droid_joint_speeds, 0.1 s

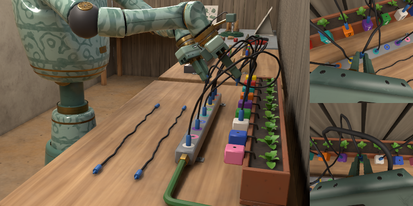R joints 61 33 -59 76 59 -71 43, 665 -240 210, 65 4 -76, 23 -96 14, 12. L joints 53 7 -68 81 45 -79 57, 550 -51 151, 57 -25 -78, -52 -85 -11, 12. Torso joints 470. Base. Camera 746 -1316 439, -28 92 -29, 96 29 0

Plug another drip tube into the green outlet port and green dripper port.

[-0.31, -0.18, 0.10, -0.28, -0.77, 0.73, 0.41, 1.00, -0.32, -0.12, -0.06, -0.38, -0.96, 0.88, 0.33, 1.00, 0.000, 0.000, 0.000, 0.00]
